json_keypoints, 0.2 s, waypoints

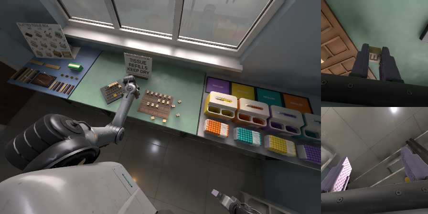R 280 -369 887, 0 0 -100, 0 100 0, 94. L 378 515 852, 0 1 -100, 12 99 1, 23. Base. Head 45 66. Camera 202 42 1653, 29 29 -91, 71 -71 0
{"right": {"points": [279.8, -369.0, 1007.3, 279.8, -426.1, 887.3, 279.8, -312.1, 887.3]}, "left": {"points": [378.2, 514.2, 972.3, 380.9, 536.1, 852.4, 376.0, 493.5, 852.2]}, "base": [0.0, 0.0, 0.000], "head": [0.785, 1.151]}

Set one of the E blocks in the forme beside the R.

{"right": {"points": [279.9, -369.3, 1007.4, 279.9, -426.5, 887.5, 279.9, -312.5, 887.3]}, "left": {"points": [376.2, 522.2, 986.3, 377.5, 532.5, 866.4, 375.2, 512.7, 866.3]}, "base": [0.0, -0.1, 0.000], "head": [0.784, 1.152]}
